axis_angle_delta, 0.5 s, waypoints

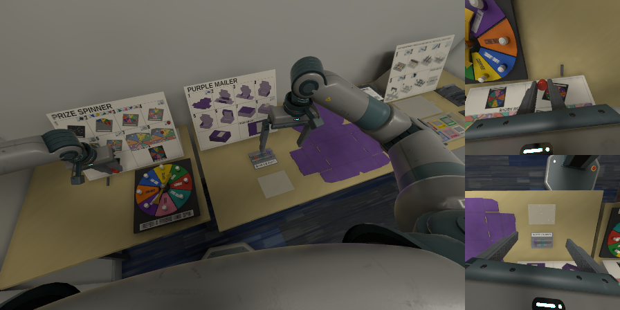R 462 -242 1019, 0 0 -100, 0 100 0, 128. L 549 405 884, 26 4 -97, -18 98 0, 28. Base. Camera 125 -11 1517, 55 -9 -83, -17 -99 0

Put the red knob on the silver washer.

right position: 0.0 0.0 0.0; rotation: 0.46 -0.87 -0.19 0.1
left position: -4.5 -8.4 2.0; rotation: -0.01 0.00 1.00 30.4; gripper: 1.8
base: 0.0 0.0 0.0
